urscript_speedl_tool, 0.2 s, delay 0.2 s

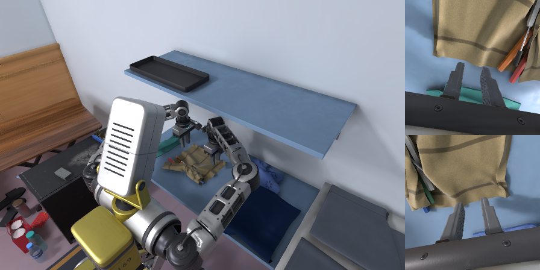R 40 808 813, -1 100 1, 65 0 76, 27. L -109 808 941, 0 100 0, -65 1 -76, 27. Base. Camera 873, -2 63 78, 100 3 0

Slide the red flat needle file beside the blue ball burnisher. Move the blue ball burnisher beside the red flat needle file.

speedl(in_tool([-0.020, -0.163, 0.032, 0.00, 0.02, 0.07]), a=5) # right
rq_move(200) # right
speedl(in_tool([-0.026, 0.152, 0.043, 0.04, 0.00, 0.05]), a=5) # left
rq_move(199) # left
set_base([0.000, 0.000, 0.00])
